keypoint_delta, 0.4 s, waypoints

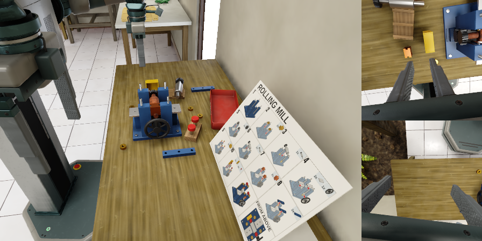R -219 285 316, 0 100 0, 2 0 100, 128. L -162 420 933, 0 100 0, 15 0 -99, 34. Base. Camera 1424, 0 62 79, 100 0 0

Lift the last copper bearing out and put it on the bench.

R500500499500501502500500502 L541458360499499500499499500 B500500500
